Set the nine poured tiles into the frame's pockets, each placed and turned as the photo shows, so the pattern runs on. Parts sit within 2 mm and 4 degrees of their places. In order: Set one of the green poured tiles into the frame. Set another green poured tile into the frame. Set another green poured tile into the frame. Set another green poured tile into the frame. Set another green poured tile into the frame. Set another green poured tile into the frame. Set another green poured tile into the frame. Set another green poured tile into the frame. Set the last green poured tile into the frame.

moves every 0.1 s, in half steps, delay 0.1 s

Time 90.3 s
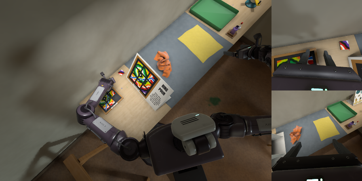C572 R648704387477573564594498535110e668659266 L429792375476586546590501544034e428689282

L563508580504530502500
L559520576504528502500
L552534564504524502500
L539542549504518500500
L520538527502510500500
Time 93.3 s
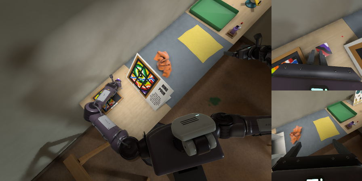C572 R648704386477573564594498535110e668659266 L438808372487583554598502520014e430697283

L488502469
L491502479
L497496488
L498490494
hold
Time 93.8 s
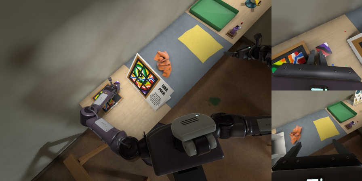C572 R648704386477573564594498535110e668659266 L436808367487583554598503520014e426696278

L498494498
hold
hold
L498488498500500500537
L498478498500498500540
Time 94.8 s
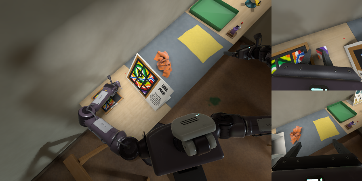C572 R648704386477573564594498535110e668659266 L437799369478584549592501539053e426694279

L513490513496466496500
L515498515498468498500
L513506513498474498500
L508510507498484498500
L504510502500492500500
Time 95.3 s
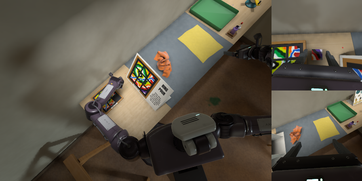C572 R648704387477573564594498535110e668659266 L441799373469586540579500561064e434698286

hold
hold
L498500498500500500500
hold
hold
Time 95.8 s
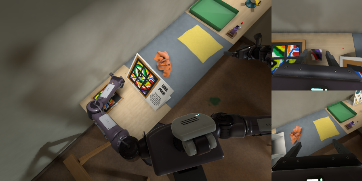C572 R648704386477573564594498535110e668659266 L441800373468586540578500563064e435699287

L498506498500498500500
L498514498
L498526496500496500500
L498534496500494498500
L498532498
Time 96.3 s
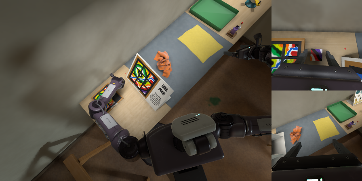C572 R648704386477573564594498535110e668659266 L441806373467586539576500565064e437702288

L498522498500498500500
L498510496
hold
hold
L498498498502500500478
hold
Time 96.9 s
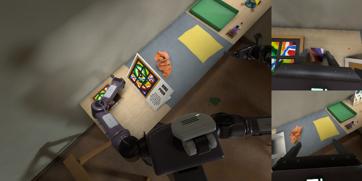C572 R648704386477573564594498535110e668659266 L441809373466586538575500566064e439704289

L498500498500500500500
hold
hold
hold
hold
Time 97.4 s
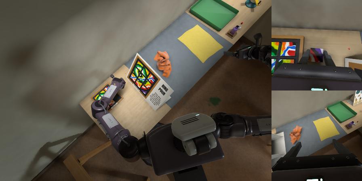C572 R648704386477573564594498535110e668659266 L441809373466586539575500566047e439704289

hold
L498488496500502500500
L498478494500506500500
L499474492500514500500e482474495
L499476486500524502500
L501474482502532502500
L501474478502536500500
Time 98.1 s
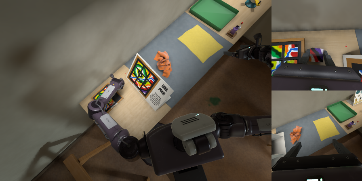C572 R648704386477573564594498535110e668659266 L441804371471586543584501554047e432697285

L500476476502536500500
L500480472500536502500
L500482470500536502500
L502484470502536500500
L502486468502536500500
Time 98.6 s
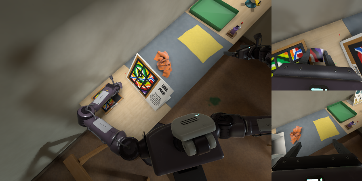C572 R648704386477573564594498535110e668659266 L441798364486585551597502523047e423690274

L500488466502538502500
L500490466502538500500e479494458
L500492466502536500500e481502457
L500494464502536500500e484498463
L500496464502536500500e486496465
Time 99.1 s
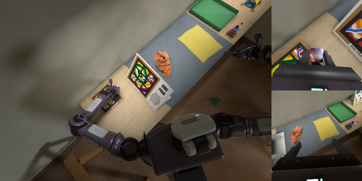C572 R648704386477573564594498535110e668659266 L442795356504584554599503488047e417688262

L500498464504536500500e488502465
L500500464504536500500e490502467
L500502464502538500500
L500506464502538500500
L500510466502536500500
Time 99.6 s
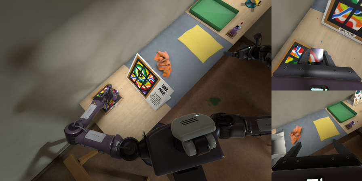C572 R648704386477573564594498535110e668659266 L442796346523583551589504454047e414688254

L502514466502536500500e499508490
L502516470502534500500
L500520476502528500500
L501522486502516500500
L501524490
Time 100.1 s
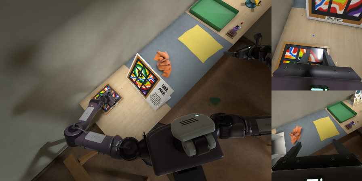C572 R648704386477573564594498535110e668660266 L443800339537582544571506430047e414690254

L500514494
L498502496500500500500
hold
hold
L502504500
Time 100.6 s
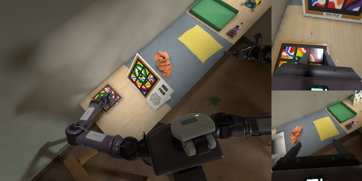C572 R648704386477573564594498535110e668660266 L443803338537582544570506429047e415691254

L504510502502498498500
L504512500
L500510500
L498508498
hold
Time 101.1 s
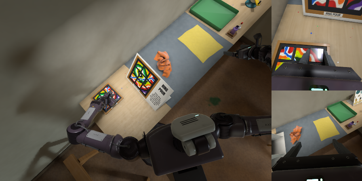C572 R648704386477573564594498535110e668660266 L443806339538581545571506430047e415693256

L500500496
L500500494
L500500494498500502500
L500500496496500502500
L500502498494500504500
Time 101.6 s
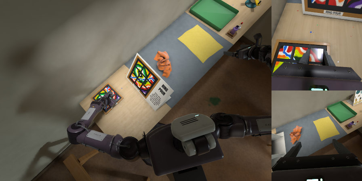C572 R648704386477573564594498535110e668660266 L443807338537582544571506430047e415692256

L500502498489500507510
L500500498492500505504
hold
hold
hold
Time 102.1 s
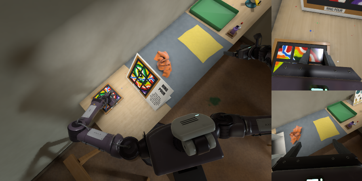C572 R648704387477573564594498535110e668660266 L443807338534586539571504429054e416692258

hold
hold
hold
L500488498
L498476496500500500540
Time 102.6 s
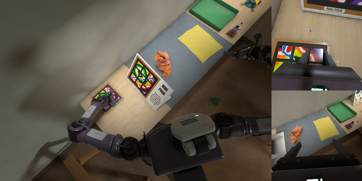C572 R648704386477573564594498535110e668660266 L444806338534585539571504429051e416691258

L487458485500500500540
L476442474500500498540
L463436459498500498540
L451436449498500498532
L444440442498500496500
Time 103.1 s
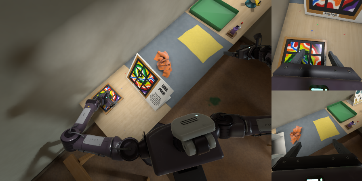C572 R648704386477573564594498535110e668660266 L436791330535585539571503430091e412684243

L444446442
L448456446498502498500
L453464453496502498500
L466474466
L479486479
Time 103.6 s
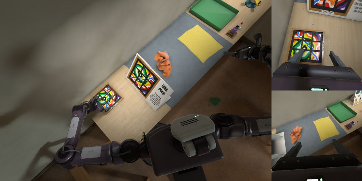C572 R648704386477573564594498535110e668660266 L423780317537585537571500429100e412682226

L491494489500500500500
hold
hold
hold
hold
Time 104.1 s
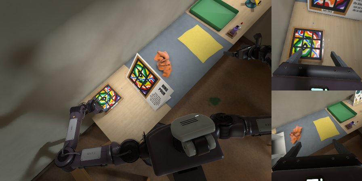C572 R648704386477573564594498535110e668660266 L421780316537585537571500429100e413682225

hold
hold
hold
hold
hold
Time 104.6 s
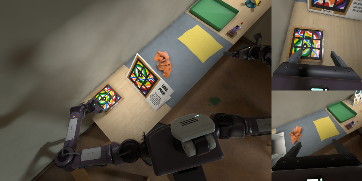C572 R648704386477573564594498535110e668660266 L421780316537585537571500429100e413682225

done
